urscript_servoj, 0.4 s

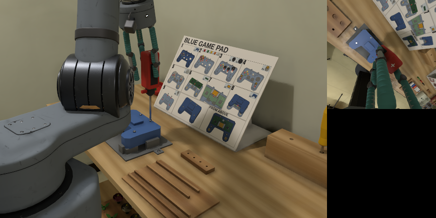R joints 4 -36 17 97 -27 69 -56, 557 159 224, 17 -3 -99, 94 -31 17, 49. Torso joints 696. Base. Camera -113 -379 486, 75 53 -41, 58 -82 0
servoj([0.0774, -0.6314, 0.2961, 1.6976, -0.4663, 1.2066, -0.9695])
rq_move(157)
set_torso([0.696])
set_base([0.000, 0.000, 0.0000])

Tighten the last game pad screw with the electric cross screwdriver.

servoj([0.0818, -0.6290, 0.3198, 1.7004, -0.4487, 1.1880, -0.9746])
rq_move(236)
set_base([0.000, 0.000, -0.0001])
